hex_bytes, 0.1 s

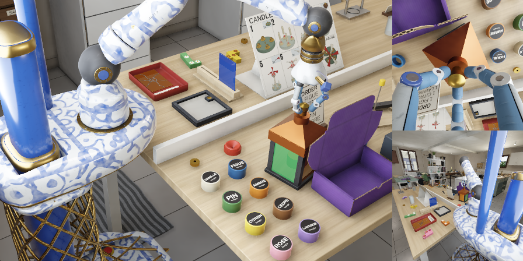R 313 798 1194, 1 100 0, -98 1 22, 27, tips 0 -22 146, 18 10 147, -20 11 147. Base. Camera 1043, 1 60 80, 100 -2 0

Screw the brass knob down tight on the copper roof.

800800800800800800C4F800800800800800800800800800800800800
